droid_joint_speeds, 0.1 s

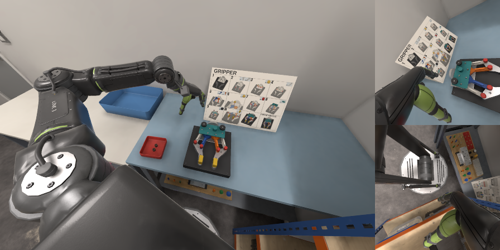R joints -63 8 -1 140 1 -80 -43, 1 -251 756, -43 -49 -76, 48 59 -65, 96, tips 15 -12 123, 21 106 124, 4 106 125, -13 107 122, -28 104 102. L joints 90 73 -85 119 77 -60 24, 459 262 1045, 1 0 -100, -90 43 -1, 96, tips 15 12 123, 23 -102 126, 6 -106 125, -10 -40 66, -22 -39 59. Torso joints 458. Base. Head 33 49. Camera 85 44 1424, 55 36 -76, 55 -84 0

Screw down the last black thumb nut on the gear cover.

[0.00, 0.00, 0.00, 0.00, 0.01, 0.00, 0.00, 0.00, 0.000, 0.000, 0.000, 0.000, 0.000, 0.000, 0.000, 0.000, 0.000, 0.000, 0.000, 0.000, 0.000, 0.000, 0.000, -0.02, 0.40, 0.04, 0.25, -0.12, -0.08, 0.25, 0.00, 0.000, 0.000, 0.000, 0.000, 0.000, 0.000, 0.000, 0.000, 0.000, 0.000, 0.000, 0.000, 0.000, 0.000, 0.000, 0.000, 0.000, 0.000, 0.00, 0.00, 0.00]
